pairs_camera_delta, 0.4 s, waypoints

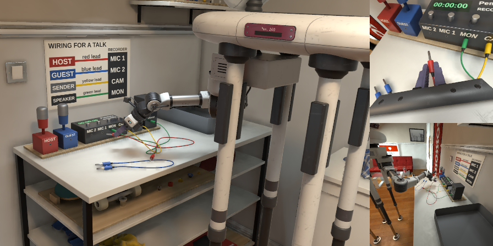R -296 46 1602, -73 60 32, 20 -26 94, 14. Base. Camera 600, 5 -96 -29

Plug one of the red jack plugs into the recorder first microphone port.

position x=-15 y=+0 z=+16 rotation rx=-0.9 ry=+24.5 rz=+7.3 grip=-14 | base forward=+0 left=+0 turn_left=+0.0
